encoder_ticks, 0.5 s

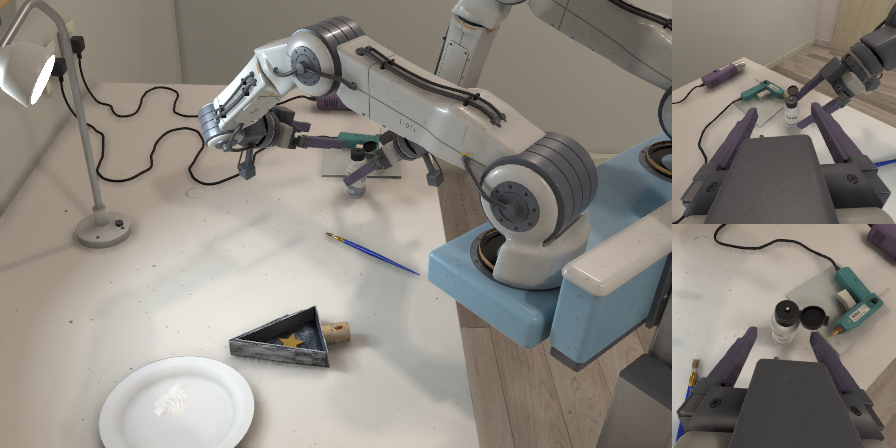R joints -19 59 110 14 -34 -4, 820 -29 60, 70 10 -71, 14 -99 0, 79. L joints 10 71 64 69 76 -134, 847 62 161, 9 -91 -41, -100 -9 0, 80. Torso joints 822. Camera -142 832 824, 64 -52 -57, -63 -78 1
1827,2715,3297,2210,1666,2003,79,2164,2861,2771,2838,2918,528,80,822

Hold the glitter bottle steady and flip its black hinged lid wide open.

1809,2553,3466,2230,1659,2000,80,2164,2861,2771,2838,2918,528,80,822
